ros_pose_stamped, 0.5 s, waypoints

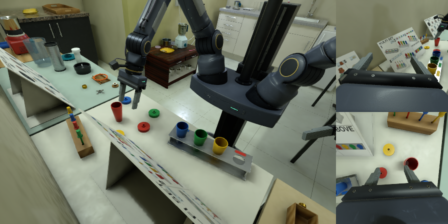R 541 -247 930, 35 4 -94, 9 -100 0, 68. L 435 340 1079, 82 -57 -7, -56 -75 -35, 110. Base. Camera 830 218 1329, -58 -50 -64, -68 73 5
right_pose: {position: {x: 0.5405, y: -0.2469, z: 0.9300}, orientation: {x: -0.983, y: -0.046, z: -0.178, w: 0.011}}
right_gripper: {position: 0.0680}
left_pose: {position: {x: 0.4351, y: 0.3401, z: 1.0785}, orientation: {x: 0.646, y: -0.343, z: 0.676, w: 0.085}}
left_gripper: {position: 0.1100}
base: {forward: 0.0000, left: 0.0000, turn_left: 0.000}

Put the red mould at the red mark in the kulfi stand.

right_pose: {position: {x: 0.5638, y: -0.3114, z: 0.9238}, orientation: {x: -0.983, y: 0.019, z: -0.183, w: -0.004}}
left_pose: {position: {x: 0.4352, y: 0.3397, z: 1.0786}, orientation: {x: 0.645, y: -0.345, z: 0.676, w: 0.087}}
base: {forward: 0.0001, left: -0.0001, turn_left: 0.001}
